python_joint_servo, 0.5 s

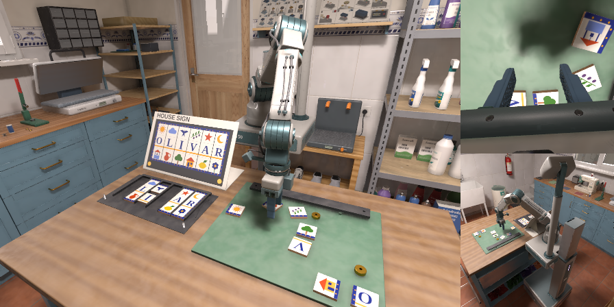R joints -38 49 -18 89 20 45 99, 578 247 77, 0 0 -100, -100 -4 0, 57. Torso joints 603. Base. Camera 1148 423 531, -79 -44 -43, -47 88 -3
arm.servo_j([-0.658, 0.861, -0.320, 1.556, 0.349, 0.781, 1.727])
arm.gripper.move(0.057)
torso.move(0.603)
base.move(0.000, 0.000, 0.000)

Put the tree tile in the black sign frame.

arm.servo_j([-0.786, 0.959, -0.317, 1.402, 0.359, 0.830, 1.880])
